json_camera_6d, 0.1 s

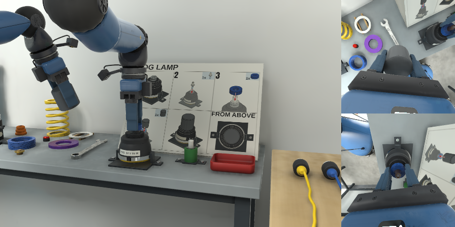R -97 29 888, 1 99 17, 14 -17 98, 38. L -290 -40 924, 27 84 47, 61 22 -76, 59. Camera 1045, 0 -99 -17
{"right": {"position": [-0.097, 0.029, 0.888], "rotation": [-0.991, -0.018, 0.135, 0.136, -0.171, 0.976], "gripper": 0.038}, "left": {"position": [-0.290, -0.040, 0.924], "rotation": [0.741, -0.494, 0.455, 0.613, 0.221, -0.758], "gripper": 0.059}}

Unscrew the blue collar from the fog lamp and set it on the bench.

{"right": {"position": [-0.097, 0.029, 0.888], "rotation": [-0.953, 0.056, -0.298, -0.303, -0.162, 0.939], "gripper": 0.029}, "left": {"position": [-0.290, -0.040, 0.924], "rotation": [0.741, -0.494, 0.455, 0.613, 0.221, -0.759], "gripper": 0.049}}
